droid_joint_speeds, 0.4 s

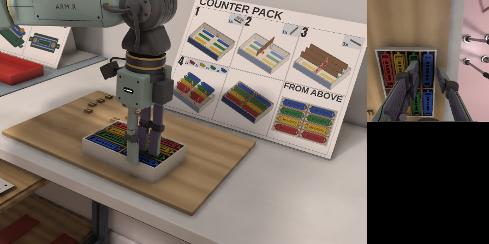R joints -35 99 75 120 -105 -98 9, 588 -178 880, 0 0 -100, -100 10 0, 34. Torso joints 582. Camera 44 -477 1236, 83 34 -43, 42 -90 10

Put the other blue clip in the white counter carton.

[-0.01, 0.12, -0.10, -0.07, -0.14, -0.04, 0.04, 0.71, 0.002]
